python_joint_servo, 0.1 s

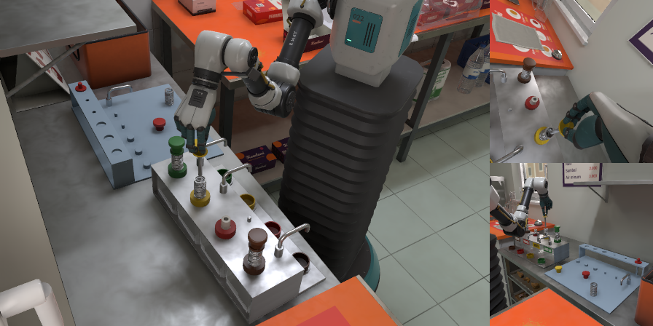R joints 45 -7 99 1 -107 -9, 576 -171 1095, 0 0 -100, 98 22 0, 4, tips 15 35 124, 24 53 125, 6 56 125, -10 43 56, -22 42 51. Torso joints 395. Base. Camera 1294 336 1834, -66 -35 -67, -53 85 7
arm.servo_j([0.784, -0.119, 1.729, 0.010, -1.863, -0.160])
arm.gripper.move(0.004)
arm.move_thumb(0.015, 0.035, 0.124)
arm.move_index(0.024, 0.053, 0.125)
arm.move_middle(0.006, 0.056, 0.125)
arm.move_ring(-0.010, 0.043, 0.056)
arm.move_little(-0.022, 0.042, 0.051)
torso.move(0.395)
base.move(0.000, 0.000, 0.000)

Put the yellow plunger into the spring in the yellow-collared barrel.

arm.servo_j([0.769, -0.125, 1.730, 0.002, -1.844, -0.165])
arm.gripper.move(0.000)
arm.move_thumb(0.014, 0.048, 0.120)
arm.move_index(0.023, 0.048, 0.123)
arm.move_middle(0.006, 0.049, 0.122)
arm.move_little(-0.021, 0.042, 0.051)
